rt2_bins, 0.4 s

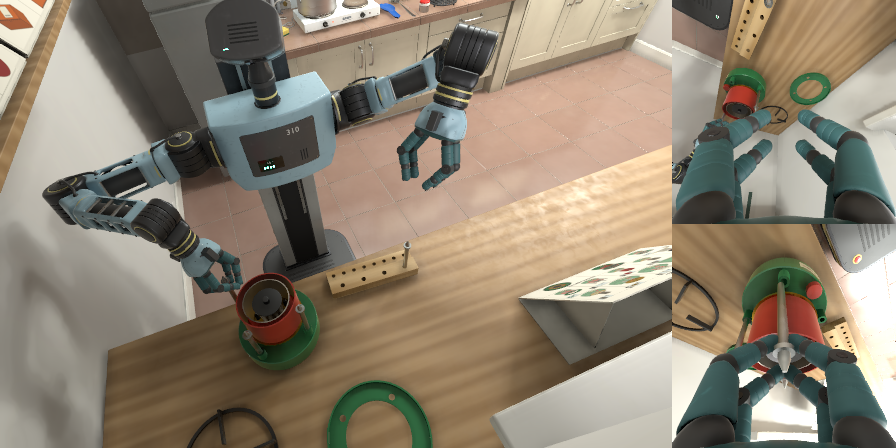R 403 -223 959, 28 34 -90, -78 63 0, 5, tips 18 -11 130, 19 10 131, -19 5 130, -19 -5 130. L 475 203 1182, 25 -43 -87, 87 49 0, 26, tips 19 22 131, 19 -21 131, -19 -21 131, -19 21 131. Base. Camera 880 -77 1650, -61 15 -78, 35 93 -9

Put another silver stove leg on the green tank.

0 128 129 123 131 133 128 255 128 128 128 128 128 128 128 128 128 128 128 128 128 128 128 128 128 128 195 128 128 128 128 128 128 128 128 128 128 128 128 128 128 128
